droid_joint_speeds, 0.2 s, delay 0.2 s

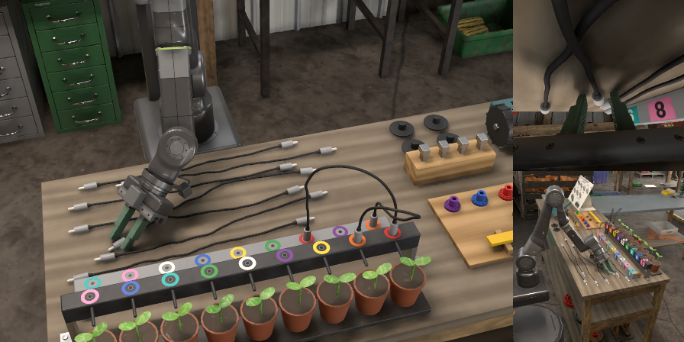R joints 10 32 113 -89 35 -51, 539 -219 16, 35 -65 -67, 88 48 0, 30. Torso joints 279. Base. Camera 1504 -178 1056, -71 18 -68, 26 97 -1

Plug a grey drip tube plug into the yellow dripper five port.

[-0.02, -0.06, -0.04, 0.19, -0.01, -0.16, 1.00, 0.001, 0.000, 0.000, 0.00]
